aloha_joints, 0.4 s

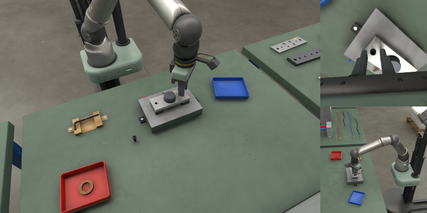R joints -42 34 -32 79 18 72 145, 576 216 953, 0 0 -100, 69 -72 0, 25. Torso joints 406. Camera 990 -27 1443, -59 22 -77, 39 92 -4
[-0.740, 0.592, -0.556, 1.382, 0.318, 1.258, 2.536, 0.22, 0.406]

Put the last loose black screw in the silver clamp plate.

[-0.676, 0.568, -0.513, 1.347, 0.280, 1.300, 2.298, 0.22, 0.406]
